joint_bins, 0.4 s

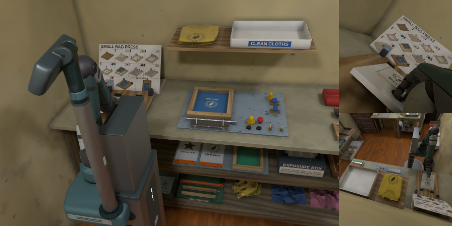R joints 78 15 138 -29 7, 184 -479 48, 14 -31 -94, 11 -94 32, 2, tips 17 32 110, 19 53 106, 6 44 72. Torso joints 505. Base. Camera -497 824 1004, 22 -79 -57, -97 -22 -7

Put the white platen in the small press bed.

128 129 128 126 128 8 129 126 128 128 134 128 128 128 128 128 128 128 128
